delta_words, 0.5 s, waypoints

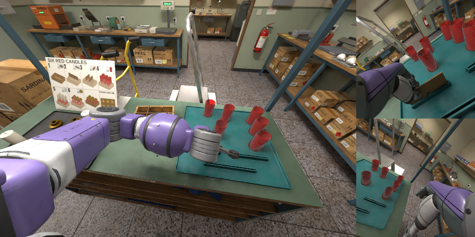R 437 202 125, 0 100 0, 32 0 95, 96, tips 15 -12 123, 21 106 124, 4 106 125, -13 107 122. L 101 444 278, 1 100 9, -15 9 -98, 0, tips 15 -39 124, 23 -52 126, 6 -53 124, -10 -40 64. Base. Camera 508, 0 72 70, 100 0 0

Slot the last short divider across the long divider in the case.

R right 0 L left 30 up 57 away 32 cw 12t503480492i497511495m499508496r500500496 B500500500
